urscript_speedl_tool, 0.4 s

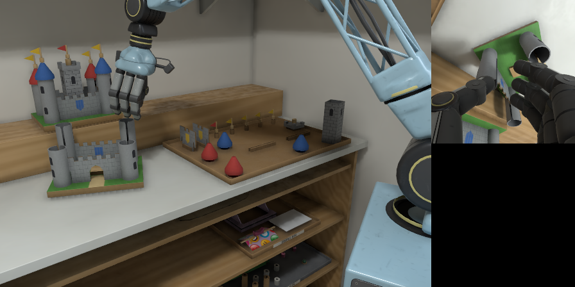R -246 254 1012, -22 97 -1, -23 -6 -97, 25, tips 0 -25 176, 30 24 178, 0 23 178, -30 23 178. Camera 455, -1 34 94, 100 2 0

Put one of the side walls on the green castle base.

speedl(in_tool([0.102, -0.247, -0.032, 0.17, 0.24, 0.98]), a=5)
rq_move(213)
set_thumb([0.000, 0.000, 0.000])
set_index([0.000, 0.000, 0.000])
set_middle([0.000, 0.000, 0.000])
set_ring([0.000, 0.000, 0.000])
